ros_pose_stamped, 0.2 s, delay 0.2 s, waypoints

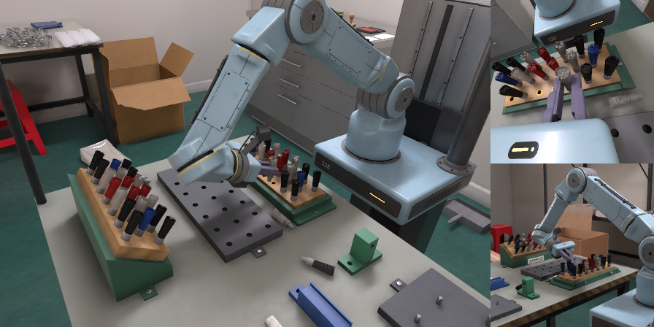R 453 26 881, -92 5 -39, 7 100 -4, 13. Base. Camera 879 525 1307, -49 -69 -53, -83 56 3
pose: {position: {x: 0.4528, y: 0.0257, z: 0.8815}, orientation: {x: -0.040, y: -0.833, z: -0.001, w: 0.552}}
gripper: {position: 0.0126}
base: {forward: 0.0000, left: 0.0000, turn_left: 0.000}

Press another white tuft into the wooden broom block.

pose: {position: {x: 0.4376, y: 0.0195, z: 0.8746}, orientation: {x: 0.007, y: -0.815, z: -0.004, w: 0.580}}
gripper: {position: 0.0000}
base: {forward: 0.0000, left: -0.0001, turn_left: 0.000}
